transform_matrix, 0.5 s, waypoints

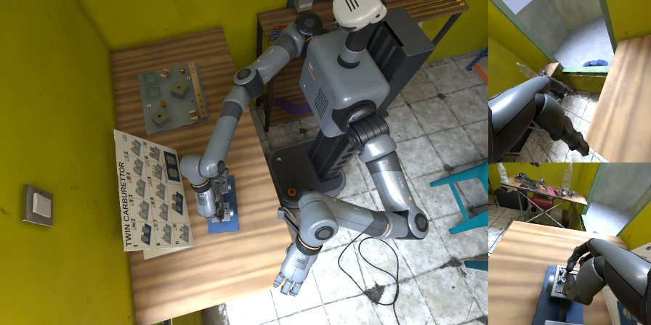R 568 266 114, -34 6 -94, 42 90 -10, 0, tips 17 35 108, 25 55 109, 6 43 69, -13 41 61. L 423 509 238, 1 0 -100, -64 -77 0, 96, tips 17 13 122, 29 -106 123, 6 -107 125, -18 -107 121. Base. Camera 523 502 1064, -8 -38 -92, -96 29 -3
right matrix: -0.840 0.424 -0.338 0.568 0.431 0.901 0.059 0.266 0.330 -0.096 -0.939 0.114; gripper: 0.000; thumb: 0.017 0.035 0.108; index: 0.025 0.055 0.109; middle: 0.006 0.043 0.069; ring: -0.013 0.041 0.061
left matrix: 0.770 -0.639 0.006 0.423 -0.639 -0.770 -0.004 0.509 0.007 -0.001 -1.000 0.238; gripper: 0.096; thumb: 0.017 0.013 0.122; index: 0.029 -0.106 0.123; middle: 0.006 -0.107 0.125; ring: -0.018 -0.107 0.121
base: 0.000 0.000 0.000

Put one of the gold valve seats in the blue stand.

right matrix: -0.812 0.457 -0.364 0.566 0.464 0.883 0.073 0.266 0.354 -0.110 -0.929 0.107; thumb: 0.018 0.038 0.106; index: 0.025 0.052 0.108; middle: 0.006 0.043 0.070
left matrix: 0.761 -0.649 -0.002 0.423 -0.649 -0.761 -0.005 0.509 0.002 0.005 -1.000 0.239
base: 0.000 0.000 -0.001
